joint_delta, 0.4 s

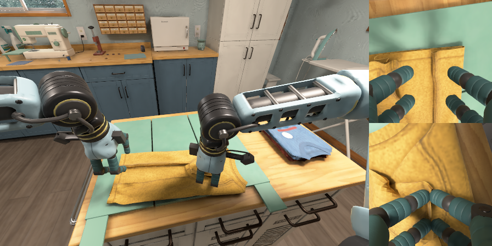R joints 133 51 -116 134 -73 82 109, 352 -166 884, 12 -8 -99, -83 53 -14, 0, tips 18 -8 130, 19 6 129, -19 8 129, -19 -6 130. L joints 137 30 -118 112 -65 67 56, 442 69 931, 24 -7 -97, 93 -25 25, 35, tips 18 26 131, 19 -26 131, -19 -26 131, -19 26 131. Torso joints 538. Base. Camera 136 -26 1253, 76 -24 -60, -30 -95 0

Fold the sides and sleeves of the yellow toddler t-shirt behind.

R515485490512504500580500t500507496i500488494m500488494r500513494 L500500500501499499500501t500500500i500500500m500500500 B500500500
